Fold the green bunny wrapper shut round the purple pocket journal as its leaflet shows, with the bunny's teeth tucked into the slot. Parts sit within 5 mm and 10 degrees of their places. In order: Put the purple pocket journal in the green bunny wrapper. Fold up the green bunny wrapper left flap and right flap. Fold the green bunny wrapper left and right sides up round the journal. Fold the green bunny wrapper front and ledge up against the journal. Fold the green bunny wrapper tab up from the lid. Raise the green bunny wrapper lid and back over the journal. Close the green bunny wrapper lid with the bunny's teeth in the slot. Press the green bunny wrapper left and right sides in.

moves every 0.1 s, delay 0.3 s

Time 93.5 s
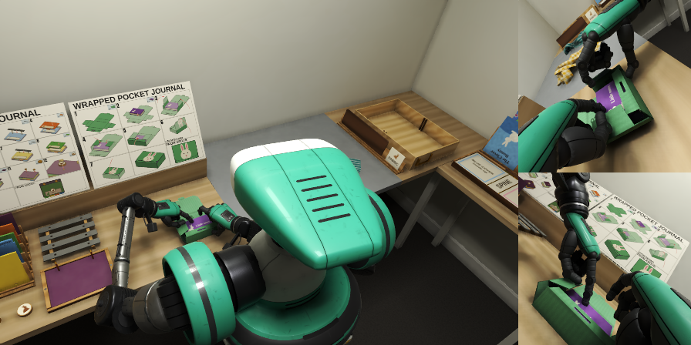C542 R478759466454581536436442550044t516506618i515586618m506544574r490541566l479539560e599736419 L450764462510599508419513442000t533422594i528390622m505460564r490462559l478462554e434724365

Li501514503
hold
Rt498503500 Li501512503
Li501513503
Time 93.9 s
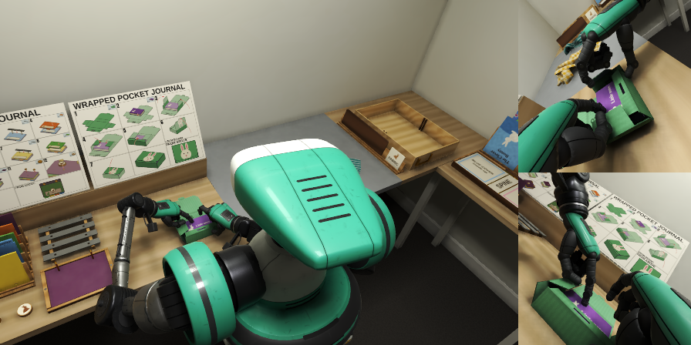C542 R478759466454581536436442550042t516508617i515586618m506544574r490541566l479539560e599736419 L450764462510599508419513442000t533422594i528391622m505460564r490462559l478462554e434724365

hold
hold
Rt498502499
hold
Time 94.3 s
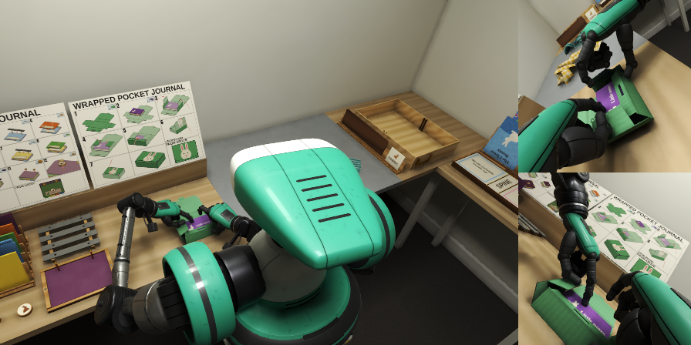C542 R478759466454581536436442550041t515509617i515586618m506544574r490541566l479539560e599736419 L450764462510599508420513442000t533422594i529390621m505460564r490462559l478462554e434724365

R502500496t498501499
R506500490
R510499485 Li500514504
R514495484500499500500 L499508497
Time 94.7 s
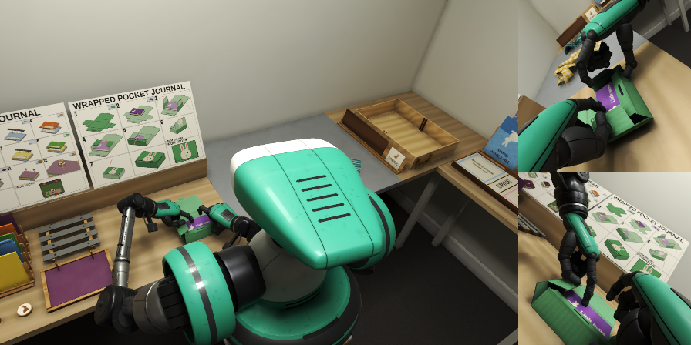C542 R478759465454581536436442550040t514510617i515586618m506544574r490541566l479539560e599736419 L450764462510599508420513442000t533422594i529390621m505460564r490462559l478462554e434724365

R517490492499495498500t501499501 L500500496497499504500
R518485502497490496500 L500491495497496504500
R517482511496487494500t502498501 L500481496498495503500
R516481517495485491500t501499500 L500472498500496502500i499508502
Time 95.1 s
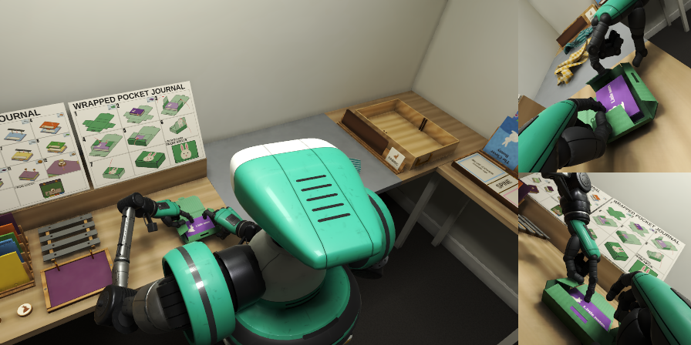C542 R484757459454582535434442548040t514510617i515586618m506544574r490541566l479539560e607733418 L450764461510599507420512441000t533422594i529393622m505460564r490462559l478462554e434724364

R510483524493486489500 L496470502501496500500i500491498
R503486531493489486500 L491474506501496499500i500489497
R495490538493492484500 L485483511501494498500i500489497
R489493541492495484500 L481491515502492497500i500493498
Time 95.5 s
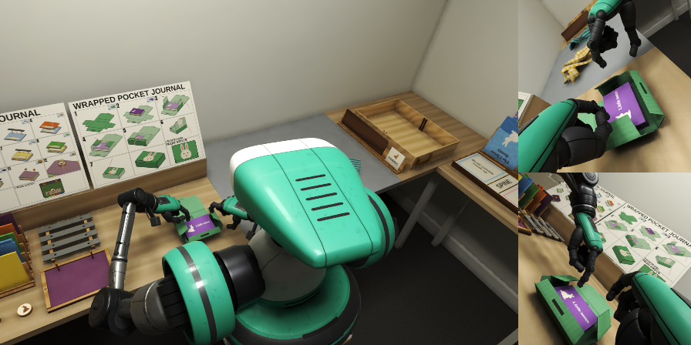C542 R490749466459589520419454538042t515508617i515586618m506544574r490541566l479539560e614715440 L450753460507599507424510436000t533422594i529404625m505460564r490462559l478462554e431722362

R482495541492497484500 L481499517504491496500
R477497540492499484500 L483504517504491496500
R471500537492501484500e441490524 L486510516504491497500
R467504534493504484500e434489519 L488514516504491497500
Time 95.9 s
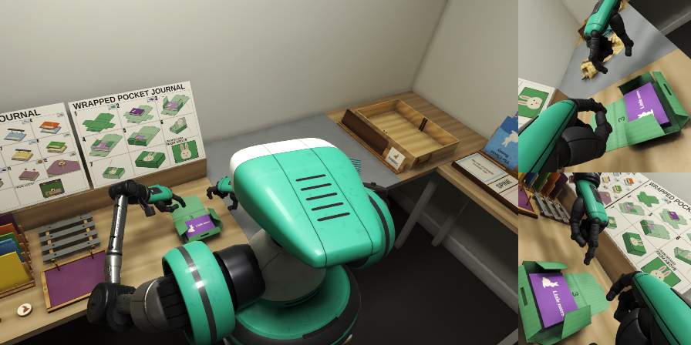C542 R486746484481598508409479535042t515508617i515586618m506544574r490541566l479539560e601705456 L442749466510599511432515428000t533422594i529391622m505460564r490462559l478462554e430720365

R461509529494508485500e429491511 L490521514504491497500
R458516523494510487500e426492502 L493526512504493498500
R459525516496510489500e429493493 L496528508503495499500
R463531510497509492500e434493485 L498527506502497499500
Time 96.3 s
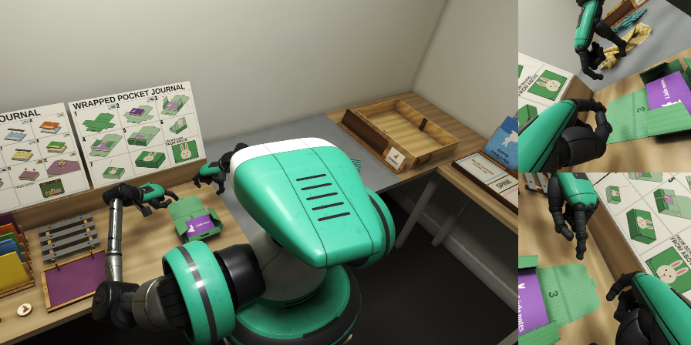C542 R473747498504600497409505541042t515508617i515586618m506544574r490541566l479539560e572701463 L437755473513597518443523421000t533422594i529390622m505460564r490462559l478462554e433722367

R473531503498507494500 L499523503
R482525499500504497500 L500517501
R492517498501502499500 L501510499
hold
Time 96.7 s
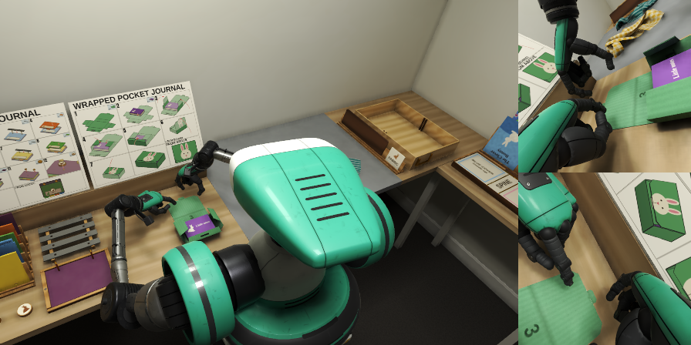C542 R457759501517598488416521550042t515508617i515586618m506544574r490541566l479539560e544697457 L435766476514597522448526419000t533422594i529390622m505460564r490462559l478462554e437724368

hold
R500501500
hold
L499500500
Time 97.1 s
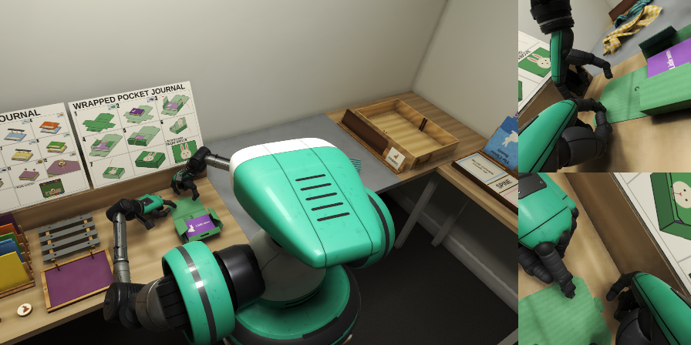C542 R456763501518598489417522552042t515508617i515586618m506544574r490541566l479539560e540697454 L435769476514597522448526419000t533422594i529390622m505460564r490462559l478462554e437725368

R500500500500501500500 L498504502500501500500
R501501500500502500500 L498509505500502500500
R501504500 L499511504500502500500
R501505500 L499511501
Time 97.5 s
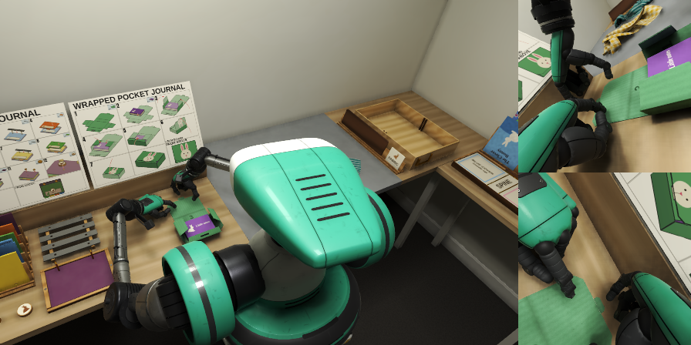C542 R455763501518598489418521552042t515508617i515586618m506544574r490541566l479539560e539698454 L435770477514597522447526419000t533422594i529390622m505460564r490462559l478462554e437724369

R500504500 L500510500
L501509500
Li498505502
Li498506502
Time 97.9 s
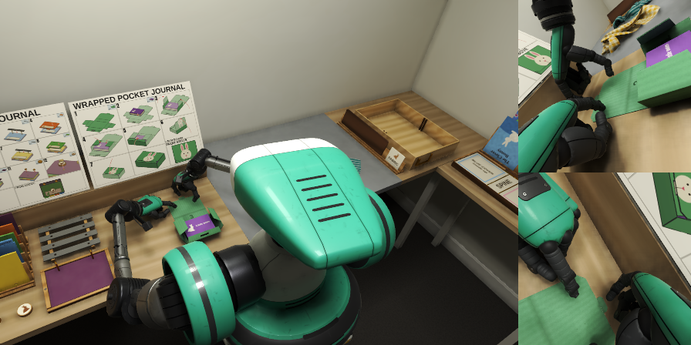C542 R456765501518598489418521553042t515508617i515586618m506544574r490541566l479539560e539698453 L434772478515596523446528420000t533422594i530386620m505460564r490462559l478462554e438724372

Li497507503
hold
R500501501
R500502501 Li498508503
R500503501 Li498509503
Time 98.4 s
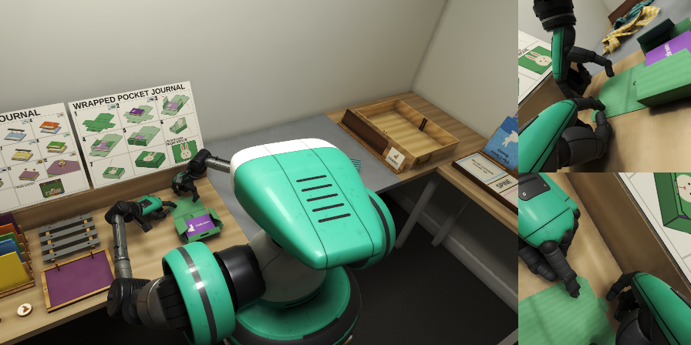C542 R456765501518598489418521553041t515508617i515585618m506544574r490541566l479539560e539698453 L434772478516596524446529421000t533422594i529387620m505460564r490462559l478462554e438724372

Li498510504
hold
Li498510504
Li497511504
R501503500
R502503500499502500500 Li497511504
R504503499 Li497512504
R504504497
R503503497
